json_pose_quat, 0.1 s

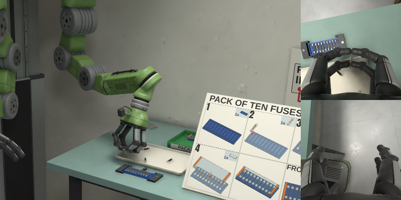R 320 -320 57, 53 20 -82, 15 -98 -13, 126, tips 18 -74 147, 18 74 147, -18 74 147, -18 -74 147. L 476 48 42, -2 -39 -92, -100 4 0, 0, tips 18 7 130, 18 -6 130, -18 -9 130, -18 8 131. Base. Camera 1387 -953 590, -61 75 -26, 77 64 4
{"right": {"position": [0.320, -0.320, 0.057], "rotation": [0.086, -0.953, -0.055, -0.285], "gripper": 0.126, "thumb": [0.018, -0.074, 0.147], "index": [0.018, 0.074, 0.147], "middle": [-0.018, 0.074, 0.147], "ring": [-0.018, -0.074, 0.147]}, "left": {"position": [0.476, 0.048, 0.042], "rotation": [0.145, 0.678, -0.707, 0.139], "gripper": 0.000, "thumb": [0.018, 0.007, 0.130], "index": [0.018, -0.006, 0.130], "middle": [-0.018, -0.009, 0.130], "ring": [-0.018, 0.008, 0.131]}, "base": [0.000, 0.000, 0.000]}

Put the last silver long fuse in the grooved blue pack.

{"right": {"position": [0.321, -0.320, 0.056]}, "left": {"position": [0.518, 0.022, 0.049], "rotation": [0.155, 0.693, -0.684, 0.167], "thumb": [0.018, 0.006, 0.130], "index": [0.018, -0.004, 0.129], "middle": [-0.018, -0.006, 0.129], "ring": [-0.018, 0.006, 0.130]}}
